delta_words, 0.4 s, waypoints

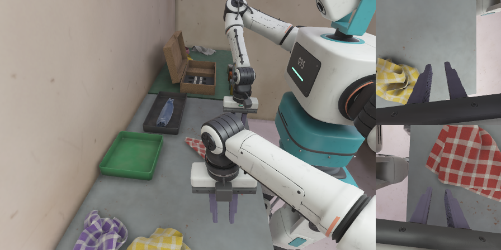R 229 552 717, 5 100 -1, -99 5 11, 28. L 108 483 290, 14 99 -1, 99 -14 -9, 28. Base. Camera 624, 2 58 81, 100 -4 0

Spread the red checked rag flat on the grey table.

R left 146 down 18 away 26 tipaway 1 cw 7 tipleft 2 L right 33 down 34 away 151 tipnear 4 ccw 27 tipleft 2 B500500500
